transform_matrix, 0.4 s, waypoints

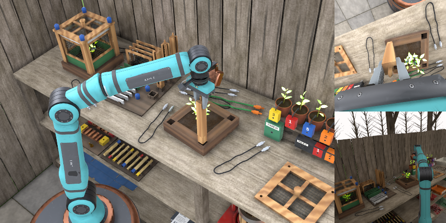R 505 -406 1138, 0 1 -100, 8 100 1, 30. Base. Camera -479 -1197 2298, 51 52 -69, 65 -76 -9
matrix: -0.997 0.076 0.003 0.505 0.076 0.997 0.005 -0.406 -0.002 0.006 -1.000 1.138; gripper: 0.030
base: 0.000 0.000 0.000

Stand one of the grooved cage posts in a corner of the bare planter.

matrix: -0.997 0.076 0.003 0.505 0.076 0.997 0.005 -0.407 -0.002 0.006 -1.000 1.129; gripper: 0.018
